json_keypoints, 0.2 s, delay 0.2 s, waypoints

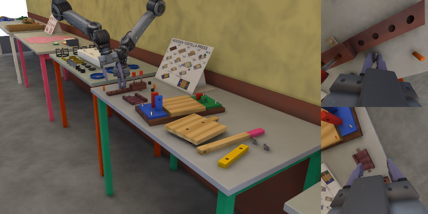R 272 16 975, 19 22 -96, 3 -97 -22, 70. L 26 91 835, 0 0 -100, -31 -95 0, 18. Base. Camera 1747 -153 1407, -89 25 -38, 27 96 0
{"right": {"points": [249.3, -10.9, 1090.2, 270.8, 59.6, 985.4, 273.8, -28.1, 965.6]}, "left": {"points": [26.4, 91.0, 955.2, 20.1, 73.1, 835.2, 31.7, 108.8, 835.2]}, "base": [0.0, 0.0, 0.000]}

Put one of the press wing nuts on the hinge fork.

{"right": {"points": [249.0, -11.2, 1090.1, 270.8, 59.6, 985.5, 273.8, -28.1, 965.5]}, "left": {"points": [26.4, 90.8, 1005.2, 22.6, 81.2, 885.2, 29.2, 100.6, 885.2]}, "base": [0.4, 0.3, 0.000]}
